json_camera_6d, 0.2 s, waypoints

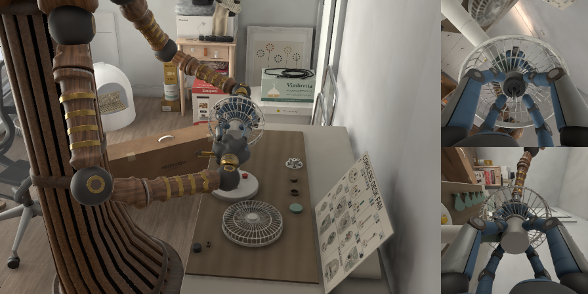R 49 -47 1682, 10 -51 85, 70 -57 -43, 50, tips 0 -33 178, 35 1 178, 0 37 178, -35 1 178. L 60 -90 1751, -11 51 -85, 99 14 -4, 60, tips 0 40 178, 39 0 179, 0 -40 179, -40 0 179. Base. Camera 1886, 0 -86 -52
{"right": {"position": [0.049, -0.047, 1.682], "rotation": [-0.704, -0.643, -0.302, 0.703, -0.570, -0.425], "gripper": 0.050, "thumb": [0.000, -0.033, 0.178], "index": [0.035, 0.001, 0.178], "middle": [0.000, 0.037, 0.178], "ring": [-0.035, 0.001, 0.178]}, "left": {"position": [0.060, -0.090, 1.751], "rotation": [-0.096, 0.847, 0.523, 0.989, 0.138, -0.043], "gripper": 0.060, "thumb": [0.000, 0.040, 0.178], "index": [0.039, 0.000, 0.179], "middle": [0.000, -0.040, 0.179], "ring": [-0.040, 0.000, 0.179]}, "base": [0.000, 0.000, 0.000]}

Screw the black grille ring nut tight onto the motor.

{"right": {"position": [0.049, -0.047, 1.681], "rotation": [-0.707, -0.638, -0.306, 0.700, -0.568, -0.433], "gripper": 0.036, "thumb": [0.000, -0.003, 0.161], "index": [-0.007, -0.001, 0.153], "middle": [0.000, -0.002, 0.155], "ring": [0.005, 0.001, 0.154]}, "left": {"position": [0.061, -0.090, 1.749], "rotation": [-0.090, 0.847, 0.524, 0.990, 0.134, -0.046], "gripper": 0.056, "thumb": [0.000, 0.037, 0.178], "index": [0.035, 0.000, 0.179], "middle": [0.000, -0.036, 0.179], "ring": [-0.035, 0.000, 0.179]}, "base": [0.000, 0.000, 0.000]}
